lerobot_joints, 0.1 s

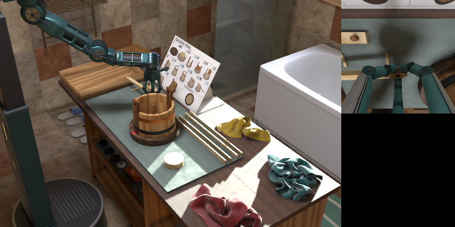R joints 27 44 38 40 -81 88, 578 -171 927, 0 0 -100, -52 -86 0, 14, tips 0 -12 149, 12 7 149, -17 10 152. Torso joints 817. Base. Camera -473 -1922 2184, 46 69 -56, 83 -56 -1
{"j1.pos": 26.5, "j2.pos": 43.9, "j3.pos": 37.9, "j4.pos": 40.3, "j5.pos": -80.6, "j6.pos": 88.2, "grip.pos": 10, "thumb_x.pos": 0.0, "thumb_y.pos": -12.4, "thumb_z.pos": 149.1, "index_x.pos": 11.8, "index_y.pos": 6.8, "index_z.pos": 149.2, "middle_x.pos": -17.4, "middle_y.pos": 10.1, "middle_z.pos": 152.0, "t1.pos": 817.3, "forward.pos": 0.0, "left.pos": 0.0, "turn_left.pos": 0.0}

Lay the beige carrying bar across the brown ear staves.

{"j1.pos": 26.5, "j2.pos": 45.4, "j3.pos": 32.4, "j4.pos": 40.8, "j5.pos": -77.6, "j6.pos": 85.6, "grip.pos": 0, "thumb_x.pos": -1.0, "thumb_y.pos": -7.3, "thumb_z.pos": 147.1, "index_x.pos": -2.2, "index_y.pos": 5.8, "index_z.pos": 143.2, "middle_x.pos": 4.6, "middle_y.pos": -1.9, "middle_z.pos": 139.0, "t1.pos": 842.9, "forward.pos": 0.2, "left.pos": 0.0, "turn_left.pos": 0.0}
